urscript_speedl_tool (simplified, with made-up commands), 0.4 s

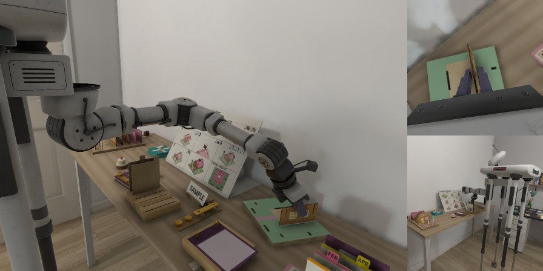R 309 417 640, 52 84 14, 24 1 -97, 17. Base. Camera 1301, 1 29 96, 100 -4 0

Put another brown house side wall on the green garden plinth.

speedl(in_tool([0.017, -0.059, -0.130, 0.00, 0.00, 0.00]), a=5)
rq_move(215)
set_base([0.000, 0.000, 0.000])
